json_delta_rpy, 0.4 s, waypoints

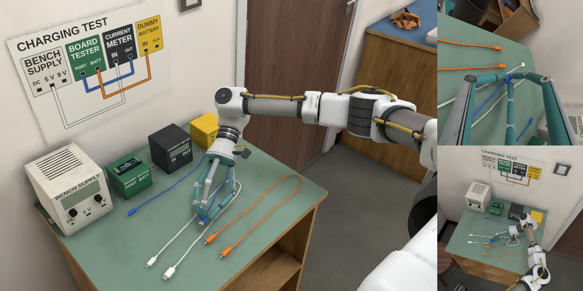R 525 -87 849, -44 72 -53, 60 68 43, 14, tips 0 -14 199, 10 5 198, -12 8 199. Camera 13 280 1593, 60 -49 -64, -64 -77 -1

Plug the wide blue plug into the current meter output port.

{"arm": {"position": {"x": -8.2, "y": -7.8, "z": -2.1}, "rotation": {"roll": 0.1, "pitch": 0.2, "yaw": 2.4}, "grip": 0.06, "thumb": {"thumb_x": 0.0, "thumb_y": 1.6, "thumb_z": -0.4}, "index": {"index_x": -0.3, "index_y": -0.2, "index_z": -0.1}, "middle": {"middle_x": 1.9, "middle_y": -1.9, "middle_z": -0.8}}}
